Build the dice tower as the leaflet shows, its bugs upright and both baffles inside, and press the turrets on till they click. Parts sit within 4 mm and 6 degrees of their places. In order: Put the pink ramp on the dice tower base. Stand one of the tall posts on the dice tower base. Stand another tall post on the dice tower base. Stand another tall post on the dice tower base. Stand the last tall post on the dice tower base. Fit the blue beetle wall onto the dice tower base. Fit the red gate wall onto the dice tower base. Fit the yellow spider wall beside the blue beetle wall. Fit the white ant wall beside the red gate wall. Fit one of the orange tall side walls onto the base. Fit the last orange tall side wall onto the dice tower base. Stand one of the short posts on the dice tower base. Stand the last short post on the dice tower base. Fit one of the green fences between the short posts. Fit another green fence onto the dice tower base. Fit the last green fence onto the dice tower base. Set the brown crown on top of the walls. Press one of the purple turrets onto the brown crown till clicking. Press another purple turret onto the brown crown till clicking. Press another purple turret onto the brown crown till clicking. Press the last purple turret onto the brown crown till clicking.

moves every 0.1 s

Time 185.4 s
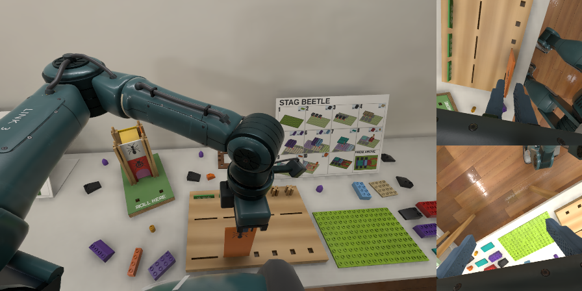C541 R610578261501600501404500527110e623517187 L512595297501600501506501400016e443534326

L500505500
L500500500500500500500
hold
L500501500
L500509501
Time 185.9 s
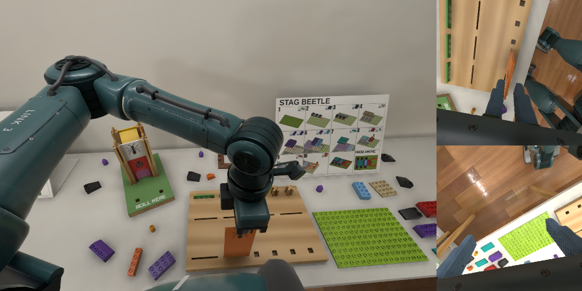C541 R610578261501600501404500527110e623517187 L512595297501600501506501400016e443535327

L500517500
L500518500
L500513500
L500506500
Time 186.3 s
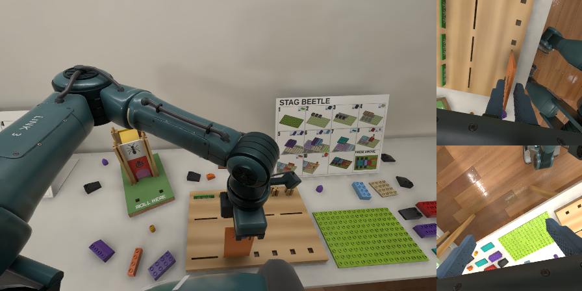C541 R610578261501600501404500527110e623517187 L512602297501600501506501400016e443539327

hold
hold
L500500500500500500484
hold
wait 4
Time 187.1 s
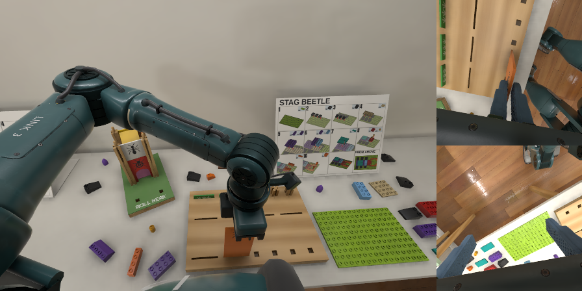C541 R610578261501600501404500527110e623517187 L512602297501600501506501400004e443539327

hold
hold
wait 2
L500490500
L500478500500498500500
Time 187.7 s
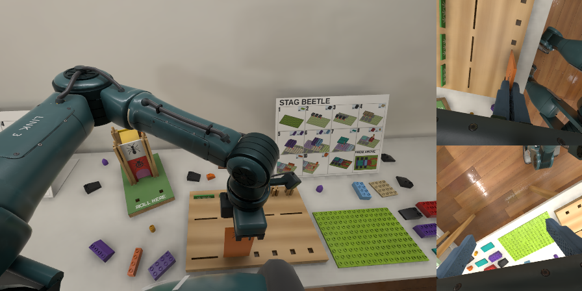C541 R610578261501600501404500527110e623517187 L512602297501600501506500400003e443538327

L499463501500490500500
L498453502500481500500
L495451504500472500500e491470496
L492457506500467500500e487471495
